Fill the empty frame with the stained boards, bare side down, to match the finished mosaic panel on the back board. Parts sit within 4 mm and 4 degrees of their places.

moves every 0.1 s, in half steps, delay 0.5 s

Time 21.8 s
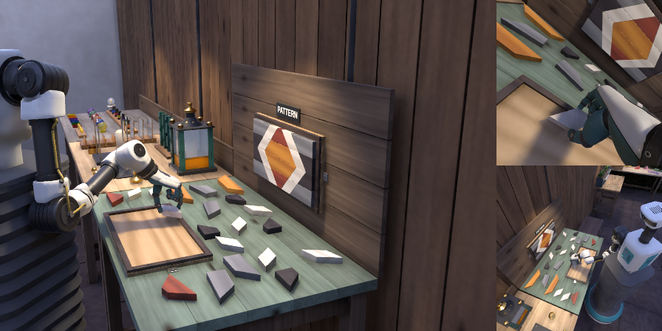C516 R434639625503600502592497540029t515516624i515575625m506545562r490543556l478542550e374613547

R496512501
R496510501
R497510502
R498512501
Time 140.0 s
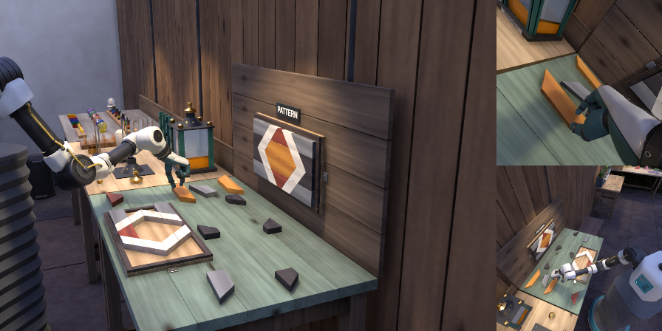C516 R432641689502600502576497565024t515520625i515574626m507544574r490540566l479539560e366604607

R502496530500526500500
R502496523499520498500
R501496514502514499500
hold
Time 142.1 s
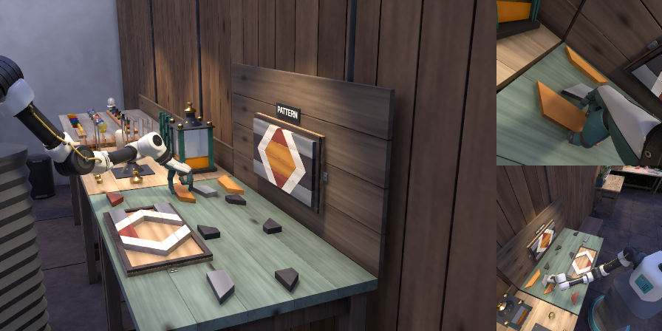C516 R434649700503600501593497536033t515511625i515574626m507544574r490540566l479539560e360600627

R498450494499496498500m500500497l500500498
R496454488499490498500m500500497r500500497l500500498
R497470475500478500500
R496486461498466501500m500500497r500501497l500501498
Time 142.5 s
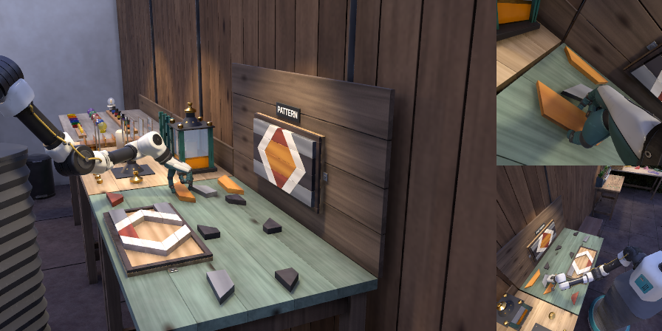C516 R434647701503600501593497536029t515515624i515573625m507544571r490540563l479539557e361600626

R496496444498450501500
R495496432500436500500m500500497r499501498l500501498
R494496423501428502500
R494494423501428502500
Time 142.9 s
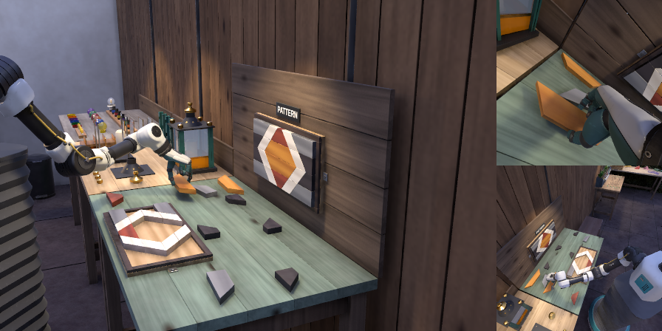C516 R434639699503600501591497540029t515514624i515573625m507544567r491540560l479540554e362601623

R494494423500426500500i502478495m500501499r500501499l500501499
R492494424500426500500
R492496424501426502500
R495496425500428503500
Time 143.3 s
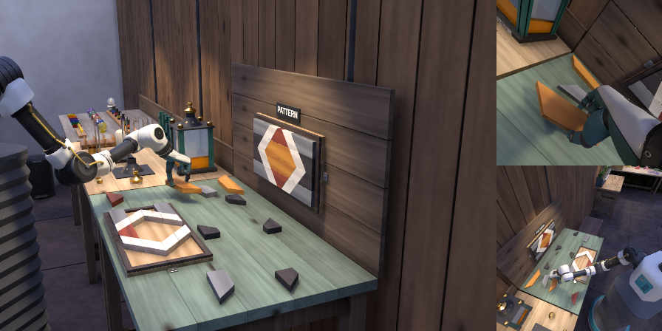C516 R433638688503600501571497570029t515514624i515573625m507544564r490541557l479541552e371602601

R497496424500428503500
R497494424500428503500
R497494424501428502500
R495494425501428502500
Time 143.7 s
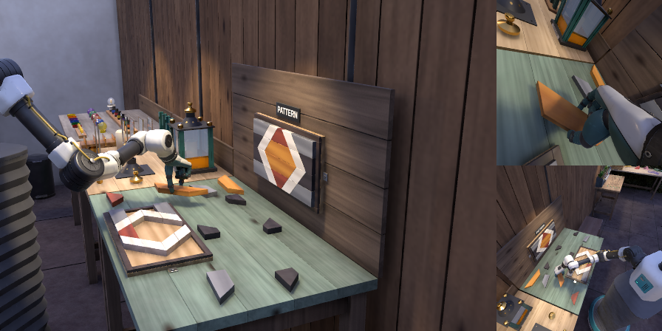C516 R432638673502600502529498596030t515514624i514573625m507545563r490542556l478542551e385589578

R497494424500428500500
R497494424498428501500
R497494424498428501500
R497496424500428503500
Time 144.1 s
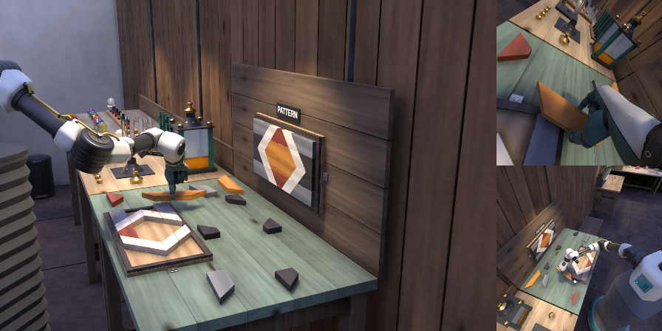C516 R431638658500600502480498598030t515514624i514573625m507545563r490542556l478542551e396572568

R496496422498428501500
R494496423498426501500
R494496423498426501500
R494496423498428501500
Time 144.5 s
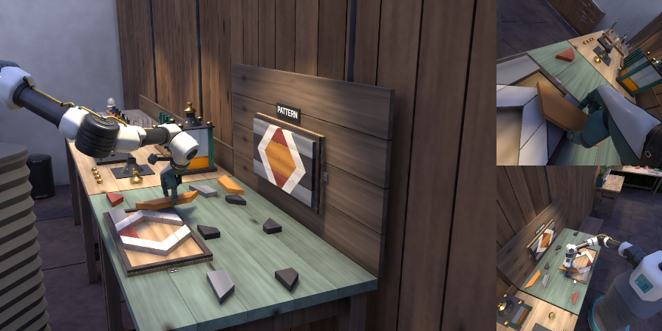C516 R431638643499600502436498577030t515514624i514573625m507545563r490542556l478542551e399566569

R494496420497428500500
R494496423497428500500
R496498429497434500500
R494498437498442501500
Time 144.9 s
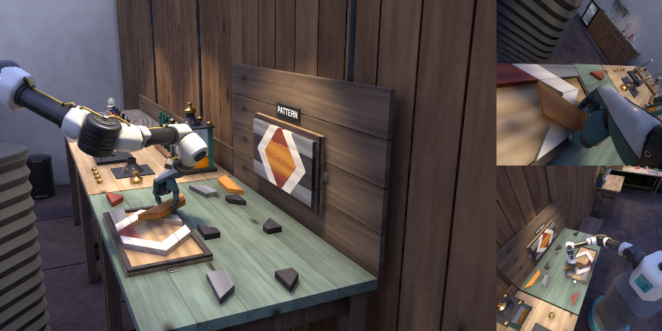C516 R430638628498600502407498537030t515514624i514573625m507545563r490542556l478542551e399567571

R495498452498456501500
R497498468499470498500
R497498485499484498500
hold
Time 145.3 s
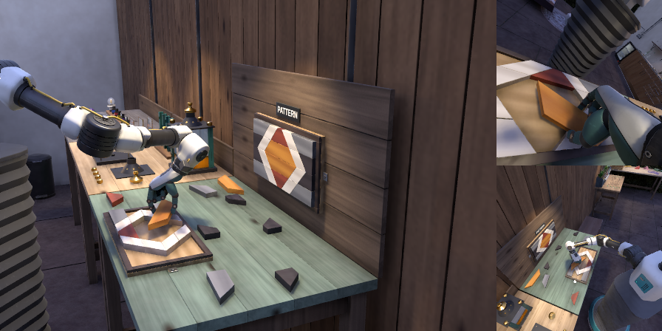C516 R429638613498600500401498488030t515514624i514573625m507545563r490542556l478542551e399566569

R497496500
R497496500
hold
R496498498
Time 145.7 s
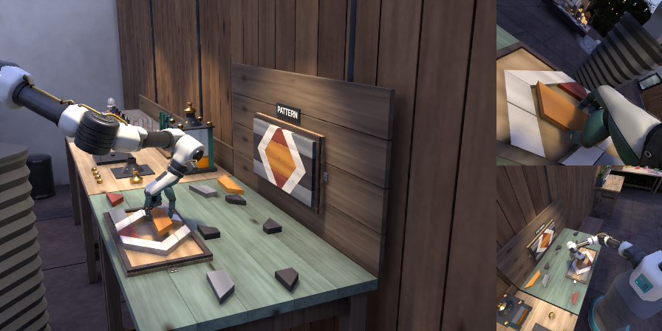C516 R429639605498600499408498461030t515514624i514573625m507545563r490542556l478542551e399564566

R496500495497498500500
R497504492
R496506495
R497510500
R497516502
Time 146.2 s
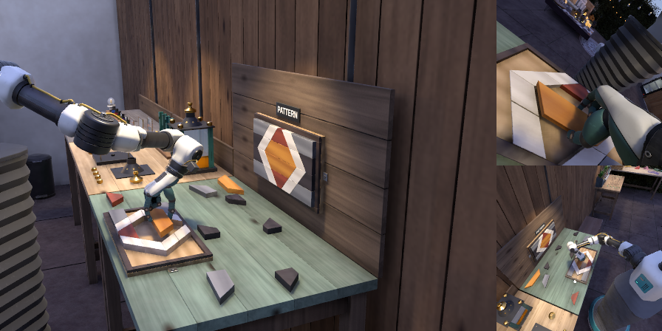C516 R429639604498600499408498460030t515514624i514573625m507545563r490542556l478542551e399564566

R497520502
R498520501t500523496i504478494r500501500
R498516501
R497510502
